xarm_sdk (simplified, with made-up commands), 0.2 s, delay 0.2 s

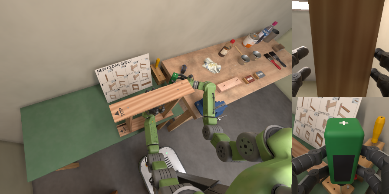R 629 -247 198, 74 59 -33, 63 -78 0, 34, tips 18 -21 144, 18 29 147, -18 28 146, -18 -23 144. L 476 44 406, 0 0 100, 100 -6 0, 100, tips 19 58 147, 18 -58 147, -18 -58 146, -18 58 147. Base. Camera 273 283 1035, 34 -29 -90, -45 -88 11
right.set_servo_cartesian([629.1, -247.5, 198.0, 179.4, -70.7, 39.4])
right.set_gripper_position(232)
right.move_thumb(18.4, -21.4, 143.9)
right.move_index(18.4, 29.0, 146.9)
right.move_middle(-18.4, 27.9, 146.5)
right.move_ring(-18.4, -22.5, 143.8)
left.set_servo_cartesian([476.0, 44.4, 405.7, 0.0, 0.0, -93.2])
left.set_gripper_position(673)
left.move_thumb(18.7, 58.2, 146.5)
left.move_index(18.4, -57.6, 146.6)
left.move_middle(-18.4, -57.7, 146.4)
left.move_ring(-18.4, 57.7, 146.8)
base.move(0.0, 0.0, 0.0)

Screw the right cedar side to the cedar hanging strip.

right.set_servo_cartesian([628.6, -246.8, 192.2, 180.6, -70.4, 38.2])
right.set_gripper_position(131)
right.move_thumb(18.4, 17.9, 121.2)
right.move_index(18.4, -29.0, 106.9)
right.move_middle(-18.4, -29.1, 107.8)
right.move_ring(-18.4, 28.4, 108.9)
left.set_servo_cartesian([476.7, 44.2, 405.5, 0.0, 0.0, -93.2])
left.set_gripper_position(674)
left.move_thumb(18.8, 58.5, 146.5)
left.move_index(18.4, -57.5, 146.5)
left.move_middle(-18.4, -58.1, 146.3)
left.move_ring(-18.4, 58.0, 146.8)
